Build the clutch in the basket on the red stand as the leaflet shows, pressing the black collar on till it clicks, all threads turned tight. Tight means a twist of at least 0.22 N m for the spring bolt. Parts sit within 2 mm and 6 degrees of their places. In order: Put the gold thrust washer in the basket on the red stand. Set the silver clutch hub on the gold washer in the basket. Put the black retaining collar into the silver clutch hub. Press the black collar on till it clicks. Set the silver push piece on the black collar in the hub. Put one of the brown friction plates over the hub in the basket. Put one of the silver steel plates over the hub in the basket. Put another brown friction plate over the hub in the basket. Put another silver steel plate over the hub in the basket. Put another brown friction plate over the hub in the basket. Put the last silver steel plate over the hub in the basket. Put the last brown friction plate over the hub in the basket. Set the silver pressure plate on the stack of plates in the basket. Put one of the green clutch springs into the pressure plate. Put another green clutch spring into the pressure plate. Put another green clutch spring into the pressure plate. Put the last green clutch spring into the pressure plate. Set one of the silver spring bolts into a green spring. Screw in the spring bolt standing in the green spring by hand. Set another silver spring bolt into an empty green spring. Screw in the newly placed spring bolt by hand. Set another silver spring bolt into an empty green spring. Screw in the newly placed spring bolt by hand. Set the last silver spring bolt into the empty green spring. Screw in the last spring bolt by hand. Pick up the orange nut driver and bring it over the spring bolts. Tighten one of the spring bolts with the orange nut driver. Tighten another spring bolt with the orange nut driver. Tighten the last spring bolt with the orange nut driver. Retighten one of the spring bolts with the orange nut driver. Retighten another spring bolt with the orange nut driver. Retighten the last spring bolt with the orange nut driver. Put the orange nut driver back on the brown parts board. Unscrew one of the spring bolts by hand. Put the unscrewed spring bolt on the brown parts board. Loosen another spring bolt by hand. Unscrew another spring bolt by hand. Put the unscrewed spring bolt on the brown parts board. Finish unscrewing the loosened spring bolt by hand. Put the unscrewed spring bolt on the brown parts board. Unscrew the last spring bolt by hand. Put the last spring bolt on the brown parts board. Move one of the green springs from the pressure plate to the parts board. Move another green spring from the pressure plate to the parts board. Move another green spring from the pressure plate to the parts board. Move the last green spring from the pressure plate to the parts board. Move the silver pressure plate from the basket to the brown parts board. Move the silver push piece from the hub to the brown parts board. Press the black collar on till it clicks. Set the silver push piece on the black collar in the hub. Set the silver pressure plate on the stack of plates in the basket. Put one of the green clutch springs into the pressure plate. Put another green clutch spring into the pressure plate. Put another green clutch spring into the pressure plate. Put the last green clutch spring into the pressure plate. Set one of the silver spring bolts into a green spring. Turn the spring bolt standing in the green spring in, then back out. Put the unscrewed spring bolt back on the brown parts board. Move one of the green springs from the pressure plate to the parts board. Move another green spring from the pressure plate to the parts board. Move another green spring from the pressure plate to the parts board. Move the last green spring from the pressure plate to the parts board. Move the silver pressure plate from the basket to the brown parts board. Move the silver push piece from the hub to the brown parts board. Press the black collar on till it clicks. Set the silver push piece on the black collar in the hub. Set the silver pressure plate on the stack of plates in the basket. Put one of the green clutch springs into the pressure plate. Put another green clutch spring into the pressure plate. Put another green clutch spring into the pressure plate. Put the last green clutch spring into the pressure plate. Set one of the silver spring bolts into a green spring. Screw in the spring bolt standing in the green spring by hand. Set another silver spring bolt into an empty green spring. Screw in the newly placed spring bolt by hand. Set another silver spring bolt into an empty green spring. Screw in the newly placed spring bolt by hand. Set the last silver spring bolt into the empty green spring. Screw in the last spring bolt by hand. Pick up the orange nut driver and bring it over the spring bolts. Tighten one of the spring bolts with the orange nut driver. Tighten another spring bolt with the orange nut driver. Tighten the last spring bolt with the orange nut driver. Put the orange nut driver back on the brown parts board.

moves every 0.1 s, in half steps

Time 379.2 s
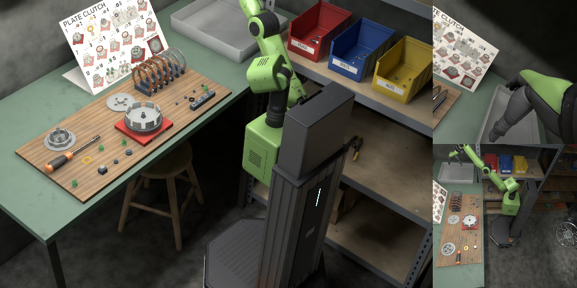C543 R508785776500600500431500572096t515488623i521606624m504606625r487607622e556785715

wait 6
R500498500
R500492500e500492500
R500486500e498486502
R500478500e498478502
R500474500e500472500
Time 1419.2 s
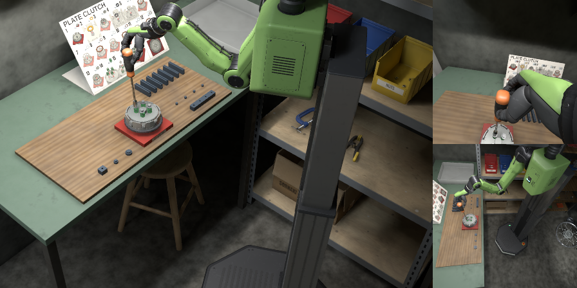C543 R442783660468592477441500581028t516524625i523569626m506566625r489543556e531784645

R502500500500500500500t500498500i500504500m500504500
Rt500493500i500508500m500508501r500499502
R500502500t500488500i500511500m500512501r501498506
Rt500491500i500508500m500511501r501498508
Rm500507500
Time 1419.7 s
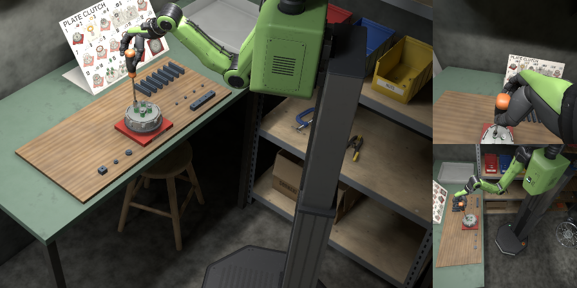C543 R442783660468592477441500581051t516513625i523580626m506579626r490541562e532784645

Rr500500504
Rr500500503
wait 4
Rt499501500
hold
hold
R500498498502496498500
R500498498506492494500
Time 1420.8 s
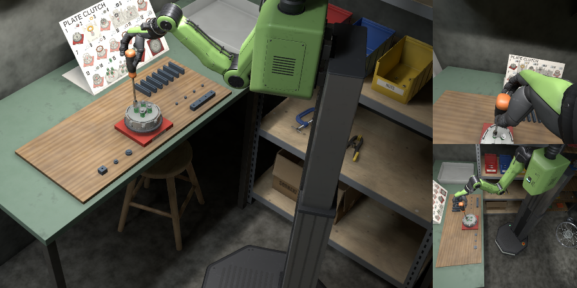C543 R442783660469592477440500580052t515513625i523580626m506581625r490541566e531784645

R498498496509486489500
R498500496511480485500
R498500494515476483500
R498498494517472483500
R498498494517470485500
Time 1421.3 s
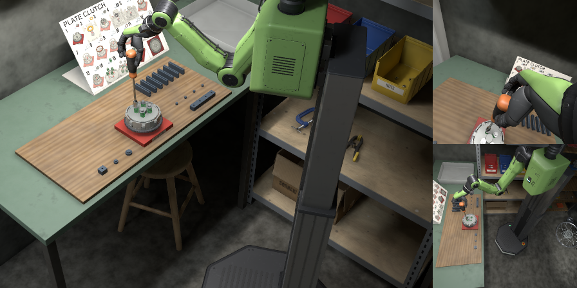C543 R443783660484597483427500568052t515513625i523580626m506581625r490541566e526782644

R498498492517470487500
R498500494517468487500
R498500494517468489500
R498500496517468489500
R500500496518468491500
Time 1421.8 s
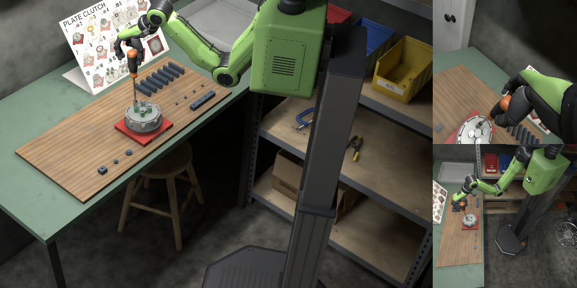C543 R442783659498600497411500545052t515513625i523580626m506581625r490541566e522781643

R500500496520468493500
R500500496520468493500
R500500496520468495500
R498500494520468495500t500504500i500496500m500496500
R500500494520468497500t501505500i500498500m500497500
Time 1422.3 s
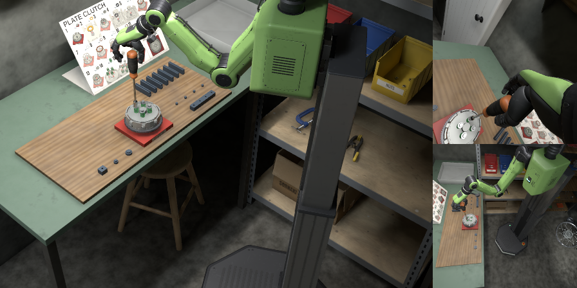C543 R443783659502599515402500518051t515514625i523580626m506580625r490541566e521781641

R500500496520470497500t501516498i500492499m500492498r500500498
R502500496522470499500t500503499i500497499m500498499r500499500
R502502496522470501500t501513498i500491499m500492499r500500498
R502502494522470503500t500494501i500501500m500501501r500500501
R504502494522470503500
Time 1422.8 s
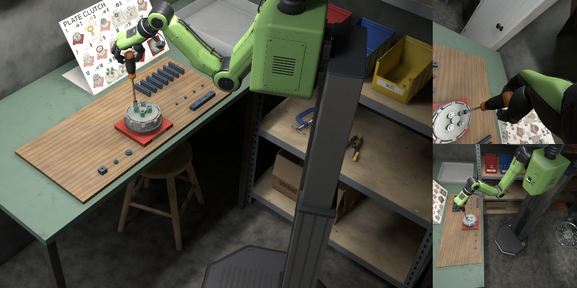C543 R442783658496594533400499490030t516526623i523571625m506572624r490540565e524782638

R504502496524470503500t499492501
R502502496524472505500
R504502496522474507500
R504502496522478507500
R502502498516484505500
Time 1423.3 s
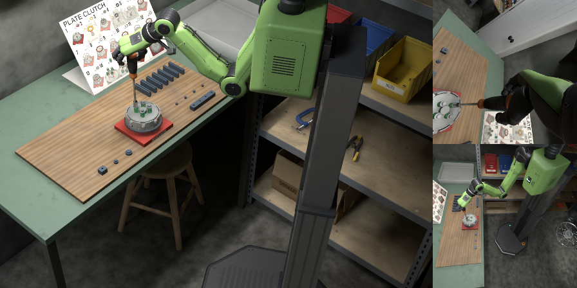C543 R443784658482585550406500467041t515519624i523575625m506575625r490540566e529785635

R500500498510490503500
R500500500
R500500500502498502500
hold
Rt500506500i500496500m500495500
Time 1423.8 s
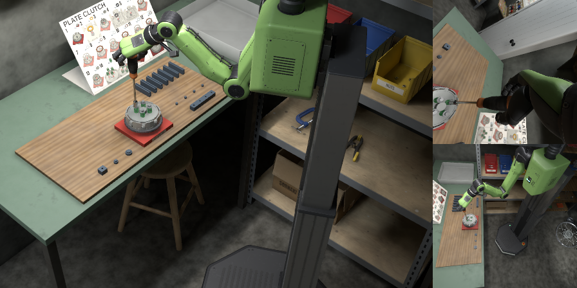C543 R443784658478582553407500462041t515518624i523575625m506575625r490540566e531786634

hold
Rm500495500
R500500500t500504500i500497500m500495500
Rt500504500i500497500m500495500
Rt500504500i500497500m500495500
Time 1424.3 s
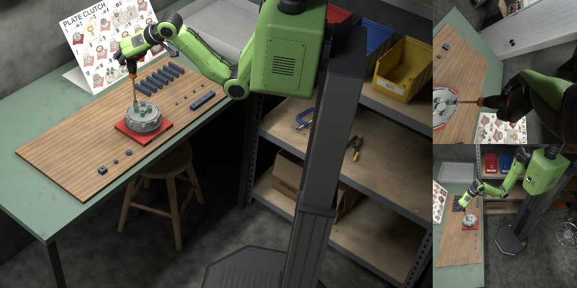C543 R443783658478582553407500462027t515526624i523569625m506567625r490540566e531786634

Rt500504500i500497500m500495500
Rt500499500i500501500m500495500
Rt500499500m501495500
Rm501495500
Rm500495500
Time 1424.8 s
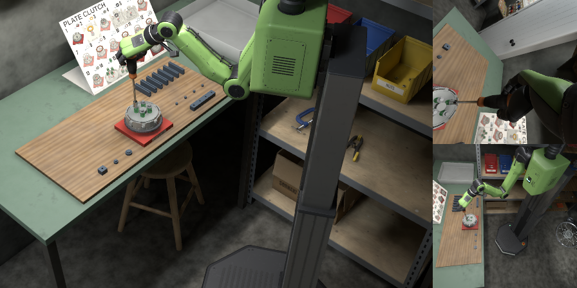C543 R443783658478582553407500462023t515526625i523570625m507560625r490540566e531786634

Ri500501500m500495500
Rm500495500
Rm500495500
Rt501507499i500498500m500498499
Rt502520494i499491498m499493495r500500498
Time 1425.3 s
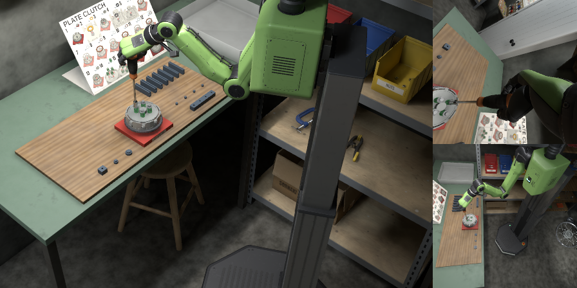C543 R443784658478582553407500462019t515527624i523570625m506552625r490540566e531786634

Rt500506500i500496500m500498500r500500501
Rt499496501i501500501r500500501
Rt500502500i500499500m500499500r500500499
Rt502520493i499490498m499491495r500500497
Rt500503501i500496500m500501501r500500501
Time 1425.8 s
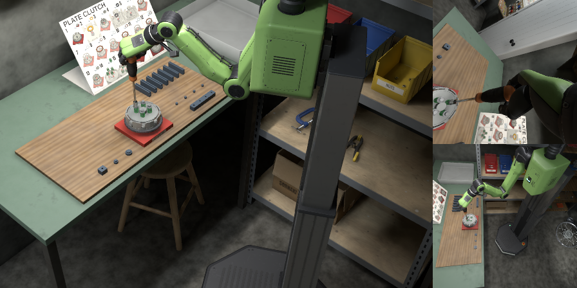C543 R443783658478582553407500462000t516540622i523563624m506548623r490540564e531786634

Rt499498502i501499501m500503502r500500502
Rt498496503i501500502
Rt499502501i500497501
Rt499504500i500495500
Ri500493499
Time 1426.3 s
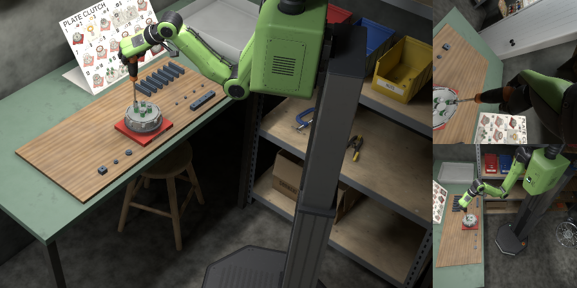C543 R443783658478582553407500462000t515541625i524559626m506551625r490540566e531786634

Ri500493500
Rt501510496i499495498m500496498r500500499
Rt502520492i498492496m499492496r500500497
Rt502521492i498492496m499490495
Rt501514495i499495498m499492496r500500497
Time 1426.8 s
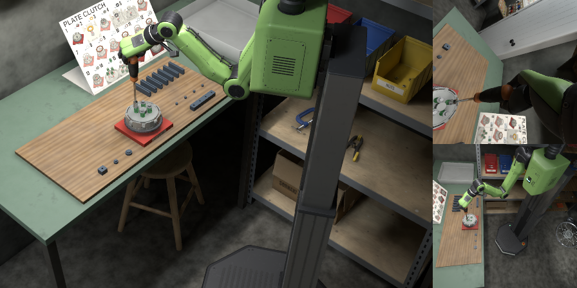C543 R443784658478582553407500462000t516546623i524554624m505550625r490540564e531786634

Rt501508497i499498499m500496498
Rt500491501i500509501m501511501r500500501
Rt499472502i502518501m501527502r500500503
Rt499469502i501520501m501530501r500500503
Rt499474500i500519500m500521499r500500502
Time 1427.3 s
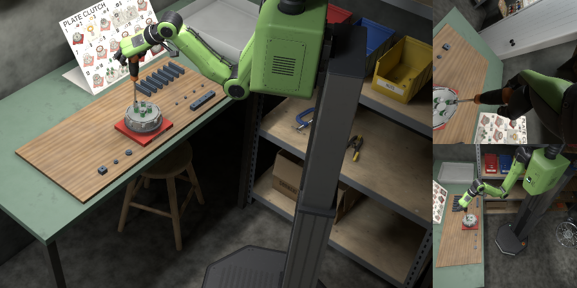C543 R443784658478582553407500462032t515525625i525570626m506573627r490540565e531786634

hold
hold
hold
hold
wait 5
R505500490496500498500t500503500i499499500
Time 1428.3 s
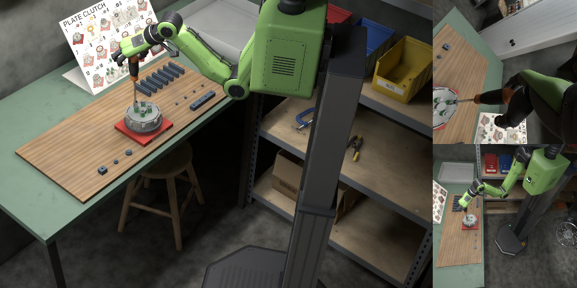C543 R443783658478582553407500462054t515512624i524581626m506582625r490540566e531786634

R509500477492500496500t501511499i499495499m500496499r500500499
R512500471490500497500t500504500i500497500m500497500r500500501
R510500471492500496500t501508499i500496500m500496500r500500499
R507500482t500497500i500500501m500499501r500500501
R502500494498500498500
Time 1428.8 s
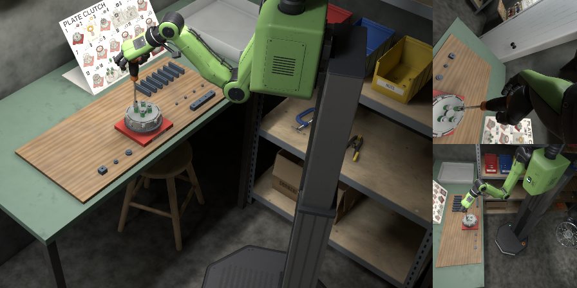C543 R445784652480585548407500462042t515520624i524577626m506578625r490540566e531786630

R500500500i500501500
hold
hold
Rt500504501i500495500m500496500
Rm500495500
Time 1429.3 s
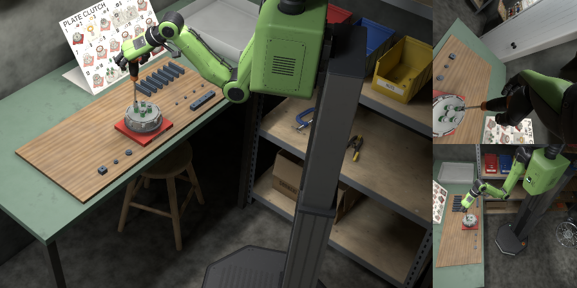C543 R445784652481586548407500462043t515518624i524575626m506576625r490540566e531786630

Rt500505500i500494500m500495500
Rt500505500i500494500m500495500
Rt500505500i500494500m500495500
Ri500494500m500495500
Rt500504500i500494500m500495500
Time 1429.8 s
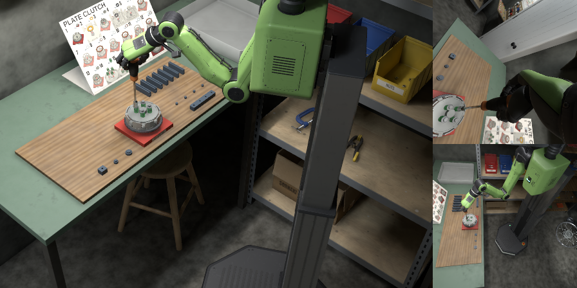C543 R445784652481586548407500462028t515524625i524566626m506568625r490540566e530786630

Rt500505500i500494500m500495500
Rt500500499i500499500m500495500
Ri500500499m500495500
Rt500504499i500496499m500499500
Rt501518497i499490498m500496498r500500498
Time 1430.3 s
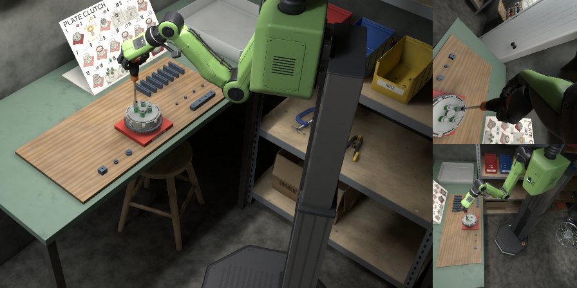C543 R445784652481586548407500462025t515524624i524564626m506563626r490540566e531786630

Rt502529491i498485495m500491495r500500497
Rt503532489i497483494m499487494
Rt503531489i497481494r500500497
R500500502498504500500t504531489i497481494m499487494r500500497
R498498504494508498500t504532488i497480493m500486494r500500497
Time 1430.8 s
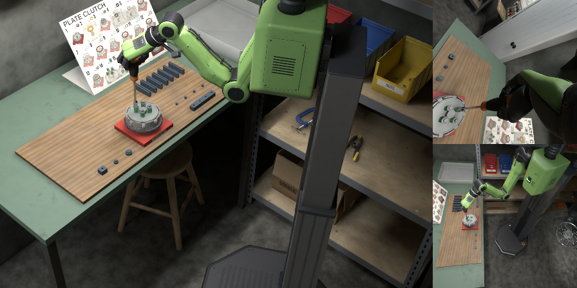C543 R445784652481586547407500464022t514526624i525564626m505563625r490540562e530786630

R496498508488514495500r500500497
R495498510484520495500t505534487r500500497
R495498512480526495500
R497498514480528495500t505535486i495480492m499486493r500501498
R499498510484522495500
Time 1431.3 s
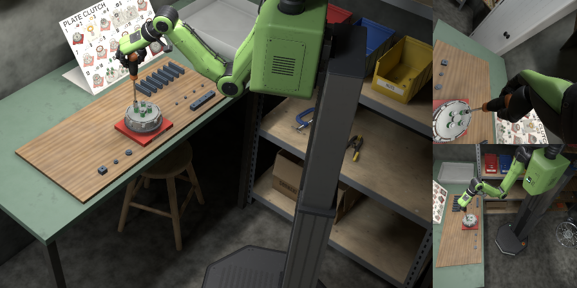C543 R445784654493593535401500483021t514526624i524564626m505562624r490541558e526784634

R498498506490516497500
R498498504492512498500m500487494r500501499
R498498504494510500500
R500500500500500500500
Rr499501499
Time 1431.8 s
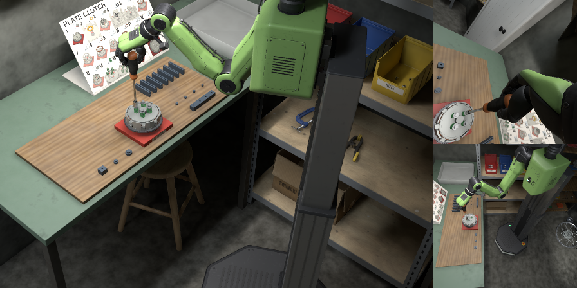C543 R444784655497595532401500489021t514526624i523564626m505562624r490542557e524783636

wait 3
Rt505533487m500488495
Rt502517496i499490497m500494498
Rt500499500i500501500m500500501
Rt500498500i500502500m500502500
Rt500498500i500503500m500503500
R500500498t500497500i500503500m500504500
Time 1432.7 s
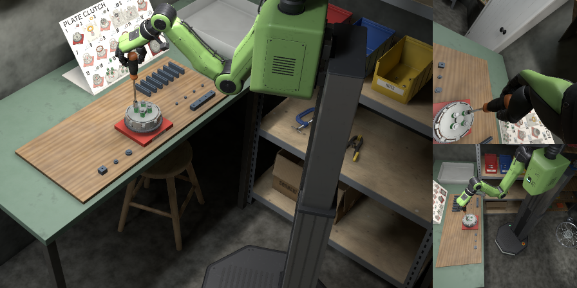C543 R444783655496595532401500489027t514524625i523566626m505564625r489543556e524783636

Rt500493499i500509499m500509500r500499503
Rt500487499i500515499m500516500r500499505
Rt501490499m501513500r501499505
Rt501495500i500507500m501508500r501499505
Rr500499505
